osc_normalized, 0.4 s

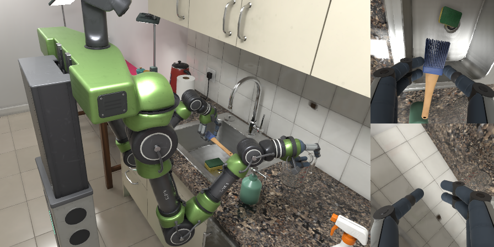R 607 -378 1205, 86 -19 -47, -33 51 -80, 28, tips 0 -23 146, 12 22 147, -12 22 147. L 560 96 1044, 20 -5 -98, 98 0 20, 32, tips 0 27 145, 12 -22 146, -12 -23 146. Base. Camera -207 -805 1774, 49 72 -50, 84 -54 5

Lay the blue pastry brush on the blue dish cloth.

[-0.001, 0.006, 0.003, 0.000, 0.000, 0.000, 0.55, 0.000, 0.000, 0.000, 0.000, 0.000, 0.000, 0.000, 0.000, 0.000, -0.001, 0.005, 0.000, 0.000, 0.000, 0.000, 0.74, 0.000, 0.000, 0.000, 0.000, 0.000, 0.000, 0.000, 0.000, 0.000, -0.015, 0.342, 0.000]
